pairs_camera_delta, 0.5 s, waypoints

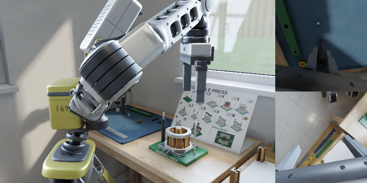R 140 -1 582, 1 97 22, -3 -22 97, 110. L -105 73 1645, 2 98 22, -95 8 -31, 19. Base. Camera 535, -2 -97 -22

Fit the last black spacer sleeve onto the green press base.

L: position x=+2 y=-49 z=-14 grip=-19 | base forward=+0 left=+0 turn_left=+0.0
